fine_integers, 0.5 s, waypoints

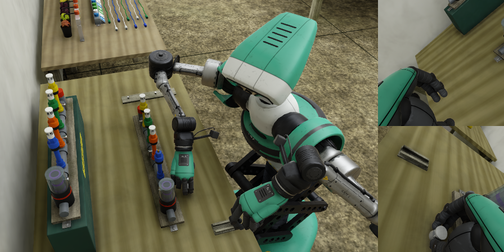R 424 14 19, 1 3 -100, 49 87 3, 13, tips 15 31 125, 24 59 125, 6 59 125, -10 40 66, -22 39 60. L 419 334 244, 0 0 -100, -97 25 0, 35, tips 15 -22 124, 24 -72 125, 6 -72 125, -10 -40 66, -22 -39 59. Base. Camera 783 713 1001, -34 -66 -67, -88 47 -1
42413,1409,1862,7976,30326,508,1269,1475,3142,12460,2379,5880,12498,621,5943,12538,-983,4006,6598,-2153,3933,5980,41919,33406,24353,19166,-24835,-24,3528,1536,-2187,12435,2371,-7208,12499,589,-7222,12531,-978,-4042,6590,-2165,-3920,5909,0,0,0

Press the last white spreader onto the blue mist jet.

42550,1298,3256,8106,30329,447,0,1613,4374,12114,2246,5411,12315,633,5379,12303,-979,4002,6105,-2022,3935,5599,41923,33365,24398,19119,-24944,15,3568,1519,-2124,12433,2394,-7271,12507,589,-7163,12576,-989,-4040,6539,-2147,-3919,5914,1,-1,2
